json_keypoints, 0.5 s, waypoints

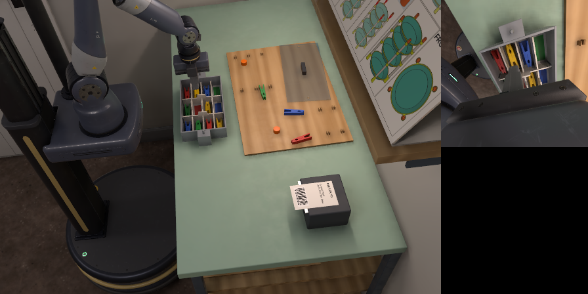R 374 86 903, 1 0 -100, 100 0 1, 0. Base. Camera 458 -1029 1922, -1 63 -77, 99 -8 -8
{"arm": {"points": [373.6, 85.6, 1023.0, 364.4, 85.9, 902.9, 384.4, 85.8, 903.0]}, "base": [0.0, 0.0, 0.000]}

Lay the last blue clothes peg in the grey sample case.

{"arm": {"points": [372.9, 79.7, 1028.7, 362.8, 79.8, 908.7, 384.2, 79.7, 908.8]}, "base": [0.0, -0.1, 0.000]}
